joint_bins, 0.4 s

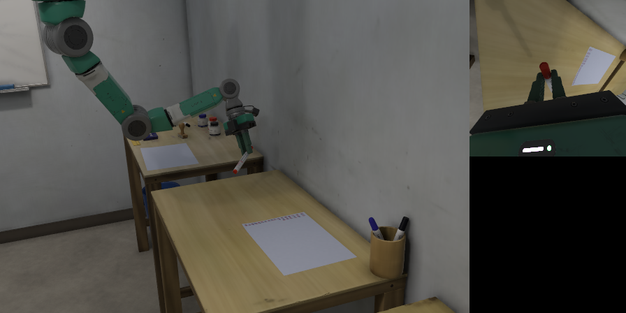R joints -22 25 26 87 -38 -100 -44, 530 -78 137, 9 -45 -89, 50 -75 43, 15. Torso joints 231. Base. Camera 7 -1609 686, 28 90 -33, 95 -31 -5

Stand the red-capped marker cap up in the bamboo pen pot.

128 106 149 181 177 177 155 0 128 128 128 128
